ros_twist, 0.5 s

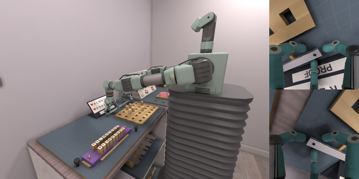R 656 -143 22, 0 0 -100, 0 100 0, 43, tips 0 -30 133, 26 14 132, -25 15 133. L 653 132 22, 0 0 -100, -1 100 0, 43, tips 0 30 133, 25 -15 133, -26 -15 133. Base. Camera 34 850 492, 46 -84 -28, -88 -48 -2

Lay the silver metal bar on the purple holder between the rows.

right_twist: {linear: {x: 0.000, y: 0.000, z: 0.000}, angular: {x: 0.00, y: 0.00, z: 0.00}}
right_gripper: {position: 0.027}
right_thumb: {thumb_x: 0.000, thumb_y: 0.011, thumb_z: 0.000}
right_index: {index_x: -0.013, index_y: -0.006, index_z: 0.000}
right_middle: {middle_x: 0.015, middle_y: -0.007, middle_z: 0.000}
left_twist: {linear: {x: 0.000, y: 0.000, z: 0.000}, angular: {x: 0.00, y: 0.00, z: 0.00}}
left_gripper: {position: 0.024}
left_thumb: {thumb_x: 0.000, thumb_y: -0.013, thumb_z: 0.000}
left_index: {index_x: -0.016, index_y: 0.010, index_z: 0.000}
left_middle: {middle_x: 0.016, middle_y: 0.010, middle_z: 0.000}
cmd_vel: {linear: {x: 0.000, y: 0.000}, angular: {z: 0.000}}
